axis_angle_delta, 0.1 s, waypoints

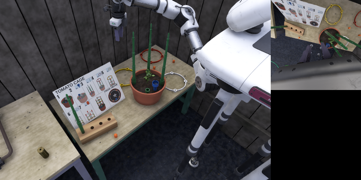R 742 159 595, 3 2 -100, 46 -89 0, 34. Base. Camera -2 678 1153, 51 -43 -74, -65 -76 0

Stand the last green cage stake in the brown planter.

position: -1.2 8.5 -2.3; rotation: 0.34 -0.38 0.86 1.3
base: 0.0 0.1 0.0
